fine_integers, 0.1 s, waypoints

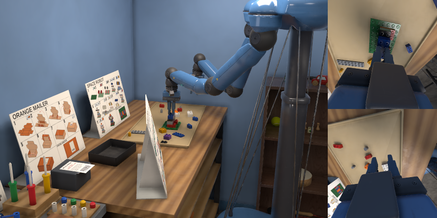R 413 -490 136, 13 -10 -99, -99 3 -13, 30. L 520 -161 95, 0 0 -100, -100 4 0, 12. Base. Camera 251 1839 706, 15 -95 -28, -99 -15 0
41326,-49048,13637,-21548,22429,-2552,2961,51975,-16058,9460,-21688,22686,-18,1231,0,0,0

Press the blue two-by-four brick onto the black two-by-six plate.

41378,-49060,13606,-21551,22430,-2542,2961,51977,-16017,8233,-21704,22706,56,1231,65,-66,0
